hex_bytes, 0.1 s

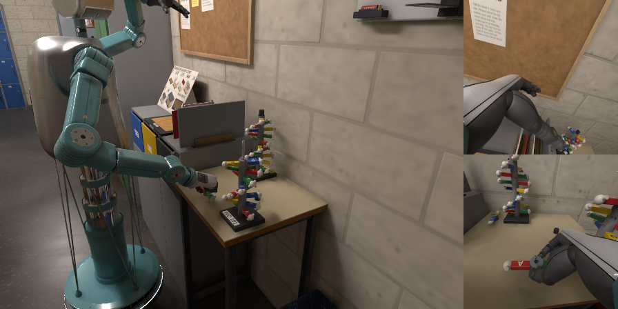R -91 556 985, -4 82 57, 100 0 7, 13, tips 15 26 124, 16 65 125, 6 44 72. L -236 -72 1418, 65 55 -53, -61 -4 -79, 96, tips 15 12 123, 21 -106 124, 4 -106 125. Base. Camera 595, 0 38 92, 100 0 0

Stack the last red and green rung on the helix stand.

88081B70D79D80088DFFF8008008008008008008018027E5800800800800800800000800800800800800800800800800800800800
